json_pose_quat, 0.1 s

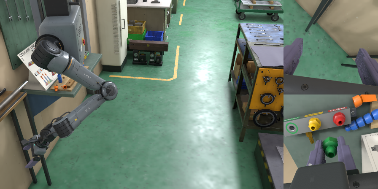R 43 -761 940, 0 0 -100, 27 96 0, 25. L 196 379 818, 66 -7 -74, 26 -91 32, 94. Base. Camera -276 1398 1791, -8 -84 -53, -99 10 -1
{"right": {"position": [0.043, -0.761, 0.940], "rotation": [0.001, -0.139, -0.990, -0.002], "gripper": 0.025}, "left": {"position": [0.196, 0.379, 0.818], "rotation": [0.104, 0.916, 0.182, 0.342], "gripper": 0.094}, "base": [0.000, 0.000, 0.000]}

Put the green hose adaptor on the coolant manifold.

{"right": {"position": [0.033, -0.787, 0.930], "rotation": [0.001, 0.075, -0.997, -0.002], "gripper": 0.022}}
